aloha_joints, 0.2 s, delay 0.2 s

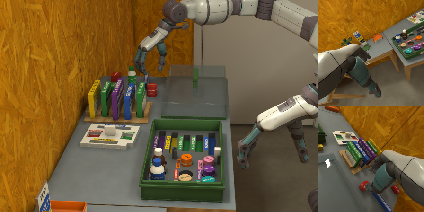R joints 143 71 -103 95 94 -55 2, 803 -448 132, 1 1 -100, 93 37 1, 50, tips 21 23 153, 30 93 155, 6 93 155. L joints 137 97 -69 124 90 -84 27, 543 499 273, 0 0 -100, -100 0 0, 119, tips 21 14 152, 30 -130 154, 6 -130 154. Torso joints 274. Base. Camera 847 1506 913, -3 -90 -44, -100 5 -2
[2.389, 1.692, -1.207, 2.158, 1.563, -1.460, 0.476, 1.00, 0.021, 0.014, 0.152, 0.030, -0.130, 0.154, 0.006, -0.130, 0.154, 2.498, 1.241, -1.789, 1.656, 1.649, -0.967, 0.039, 0.42, 0.021, 0.023, 0.153, 0.030, 0.093, 0.155, 0.006, 0.093, 0.155, 0.274, 0.000, 0.000, 0.000]

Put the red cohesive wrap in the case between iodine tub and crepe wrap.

[2.389, 1.692, -1.207, 2.158, 1.563, -1.461, 0.476, 1.00, 0.021, 0.014, 0.152, 0.030, -0.130, 0.154, 0.006, -0.130, 0.154, 2.437, 1.257, -1.788, 1.639, 1.642, -0.918, -0.006, 0.42, 0.021, 0.023, 0.153, 0.030, 0.092, 0.155, 0.006, 0.092, 0.155, 0.274, 0.000, 0.000, 0.000]
